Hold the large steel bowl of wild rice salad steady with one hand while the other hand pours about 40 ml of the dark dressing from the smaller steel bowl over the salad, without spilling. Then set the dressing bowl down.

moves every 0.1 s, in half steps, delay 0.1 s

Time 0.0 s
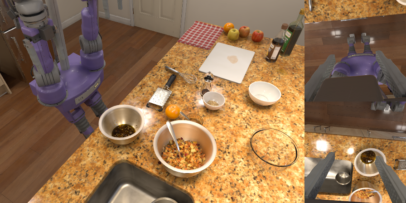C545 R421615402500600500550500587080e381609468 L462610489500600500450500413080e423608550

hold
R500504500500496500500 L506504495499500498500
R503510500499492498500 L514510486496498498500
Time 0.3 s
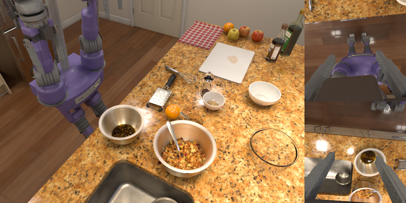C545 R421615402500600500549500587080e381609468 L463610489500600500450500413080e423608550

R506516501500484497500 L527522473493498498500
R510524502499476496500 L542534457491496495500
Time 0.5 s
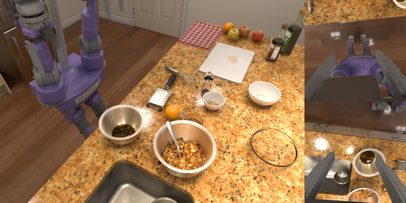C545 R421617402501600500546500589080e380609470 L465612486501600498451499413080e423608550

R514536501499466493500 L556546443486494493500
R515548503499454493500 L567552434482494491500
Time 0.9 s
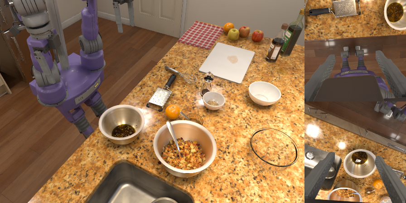C545 R424626402506600500517499599080e376607478 L478623473506599487454491412080e423607551

R521560503494442489500 L574556426480494491500
R521558503492440491494 L572556427480494491497
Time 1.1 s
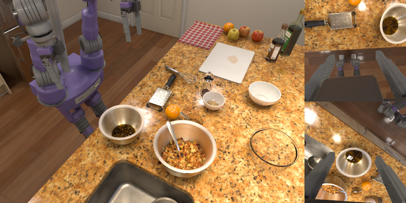C545 R427633402510599500495501600080e373606483 L486629465510597480456486411080e424608550

R520558502491440489500 L574558426478494492500
R520558502491440489488 L572556424478494492495
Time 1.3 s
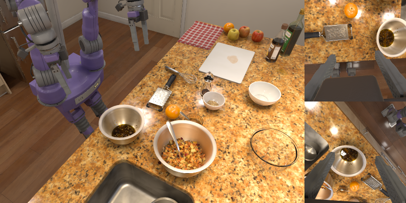C545 R429639403514599500472504596080e371606486 L494635457513595473457480412077e425608548

R520558502490440490500 L571556426478494492500
R523558502488442489494 L571556426477494491494
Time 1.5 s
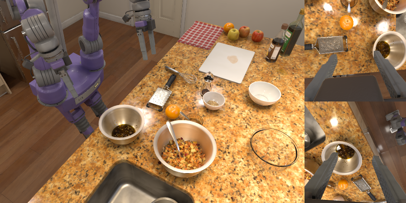C545 R431646403518598500451509587068e370605489 L502642448516592465459474413072e428609546

R523556502488442489500 L571556426477492491500
R521556503485440489494 L571556426475492492494
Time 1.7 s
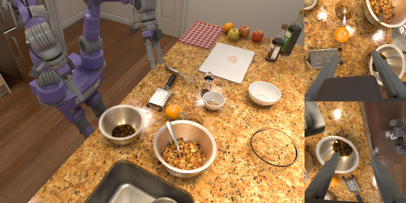C545 R434652403522597500433515573062e369605491 L510648440520588457460468414066e430611543

R521558501484442490500 L570556424475494492500
R521558501484442490500 L568556425475494492495
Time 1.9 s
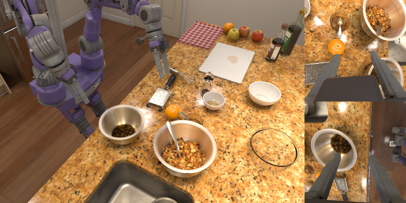C545 R436659404526596500419522555056e368606493 L518655431524583450462461416060e433612540

R521556503484444490500 L567556424472494492500
R520554502482448491500 L565556422471494493500
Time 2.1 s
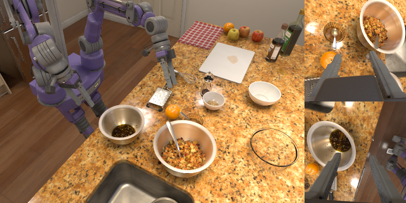C545 R439665404530595500410528534056e367606493 L526661423528577443462454420055e437615536

R518546500485456492500 L559550427474494493500
R516538500489468493500 L550546435476494494500
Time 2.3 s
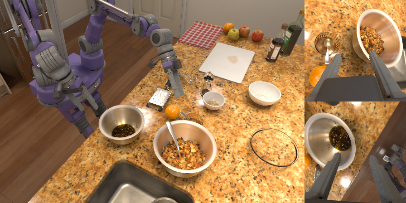C545 R441671404533594500407533515056e367606493 L533667414531570435463446424055e442619532

R511528501492480496500 L537536451481496495500
R507518499496490498500 L521524469487498497500
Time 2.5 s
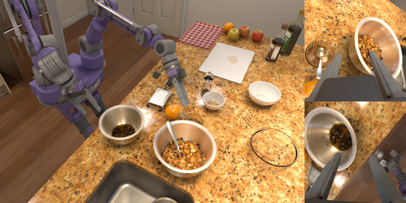C545 R442675404535594500406535503056e367606493 L538672407534563430463441428055e445623528

R503508500499496498500 L508512485
hold
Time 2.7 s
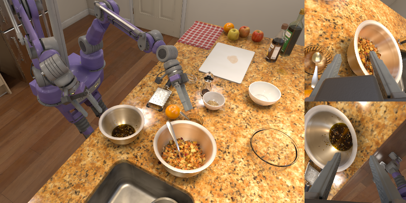C545 R443677404536593500407536500056e367605493 L540674405535560428463438430055e447625526

hold
R500500500 L500500500
hold
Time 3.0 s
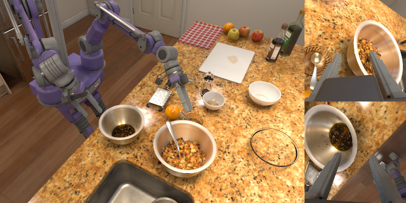C545 R443677404536593500407536500056e367605493 L540674404535560428463439430055e448625525

R503502500 L502500499
R506510501 L502504493
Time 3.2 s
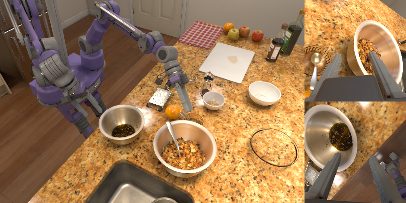C545 R443677404536593500407536500056e367605492 L540675404535560428463439430055e448625525

R510522500 L507510484
R516540497 L514520470
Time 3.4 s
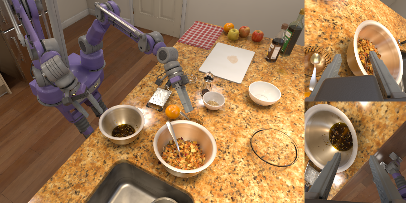C545 R444679404536593500407536500056e368605492 L540675403535560428463439430055e448626524

R522554498500500500492 L519528461500500500494
R524558498 L520532458
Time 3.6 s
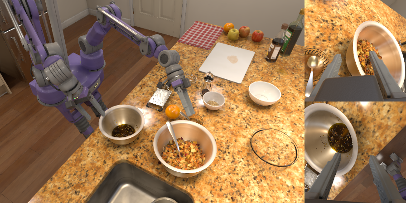C545 R446684404536593500407536500056e368605491 L542678400535561428463439430055e450629522

R523554499500500500485 L518530462500500500486
R518546500 L514526467
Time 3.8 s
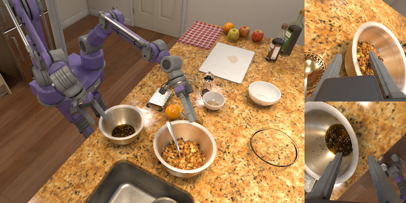C545 R449690404536593500407536500044e370605488 L545681395535561428463439430045e453634518

R514536501 L512522474
R510528500 L510516481
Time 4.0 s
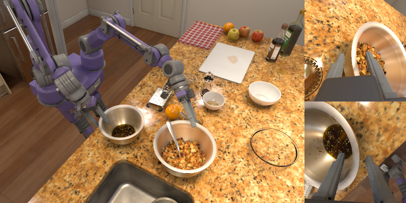C545 R451695404536593500407536500041e371606485 L546684391535561428463439430041e455638514

R507520499 L507510486
L503506495
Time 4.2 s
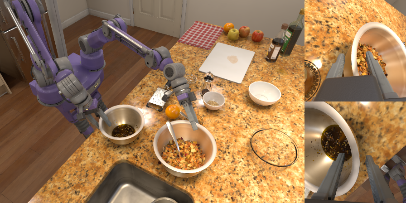C545 R452698404536593500407536500041e372606484 L547686390535561428463439430041e456642512

hold
hold
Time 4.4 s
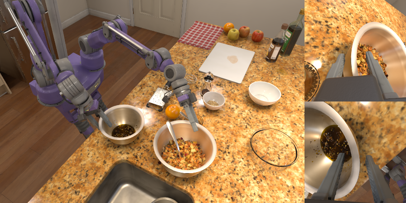C545 R452699404536593500407536500041e373606483 L547686389535561428463439430041e457643512

R500500500500500500460 L500498500500500500460
hold
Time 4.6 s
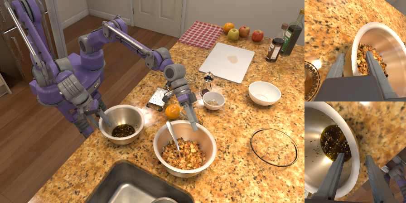C545 R452698404536593500407536500041e373606483 L547686389535561428463439430041e457643512

hold
hold
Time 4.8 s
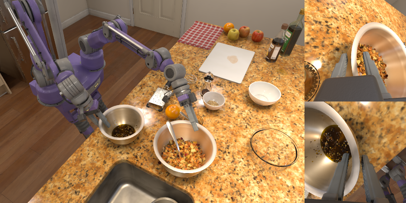C545 R452699404536593500407536500017e373606483 L547686389535561428463439430023e457643512

hold
hold
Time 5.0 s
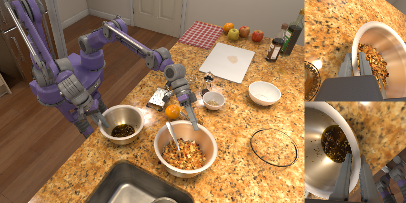C545 R452698404536593500407536500013e373606483 L547686389535561429462439430013e457643512

L499498498
hold
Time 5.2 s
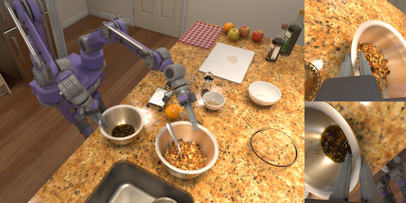C545 R452698404536593500407536500013e373606483 L547686389535561429462440429012e457643512

hold
hold
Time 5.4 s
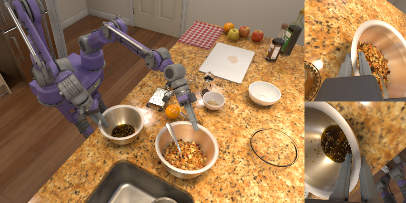C545 R452698404536593500407536500013e373606483 L547686389535561429462440429012e457643512

R500490500
R500476500
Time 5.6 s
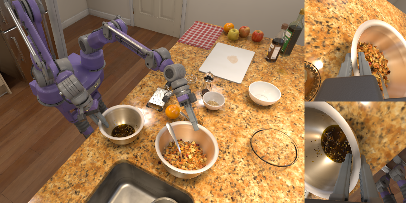C545 R452698404536593500407536500013e373606483 L547686389535561429462440429012e457643511

R504454499
R508432494
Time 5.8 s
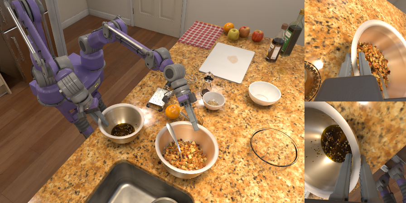C545 R452695403535594500406535500013e372606484 L547686389535561429462440429012e457643512

R517414486
R528408477
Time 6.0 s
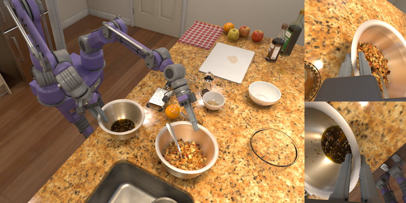C545 R453686402535594500406535500013e372606485 L547686389535561429462440429012e457643511

R541412468
R552420459
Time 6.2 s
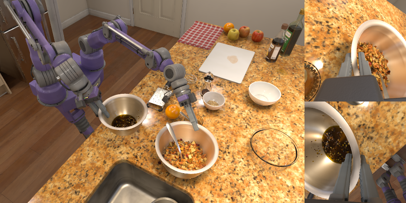C545 R457676399535594500406535500013e372606484 L547686389535561429462440429012e457643511

R563432450497500497500
R569444443495500497500
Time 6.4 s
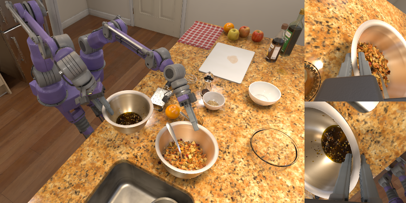C545 R463668395535594500406535500013e376607479 L547686389535561429462440429012e457643511

R574458436486500499500
R578468431476500499500
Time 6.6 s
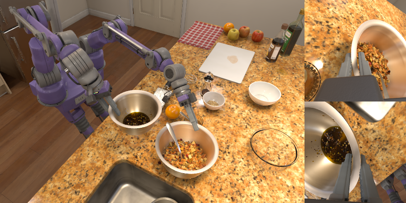C545 R471662388535594497406535499013e382609471 L547686389535561429462440429012e457643512

R575476430469500497500
R570484431465500495500
